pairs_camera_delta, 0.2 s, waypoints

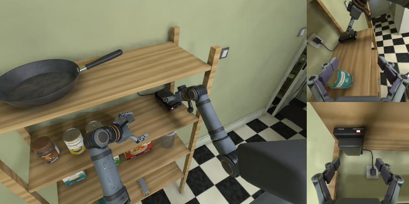R 108 -34 965, -41 3 91, -85 35 -40, 97. L -65 100 745, 54 -11 83, 59 75 -29, 106. Camera 709, -1 -76 -65

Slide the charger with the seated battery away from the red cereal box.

R: position x=+6 y=+35 z=-43 rotation rx=-0.2 ry=+0.4 rz=+0.3 grip=+7 | L: position x=+0 y=+0 z=+0 rotation rx=+0.4 ry=+0.0 rz=+0.0
